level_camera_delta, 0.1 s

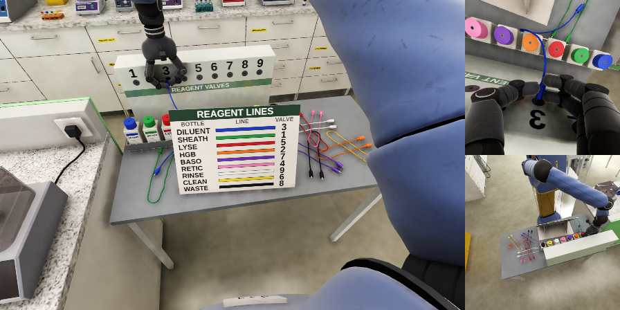R -243 476 740, 1 100 -4, -95 -1 -32, 4, tips 0 -16 158, 15 10 160, -15 11 160. Base. Camera 1507, 0 77 64, 100 0 0

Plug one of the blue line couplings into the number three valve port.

R500498502500500500496t500511493i500491494m500490495 B500500500
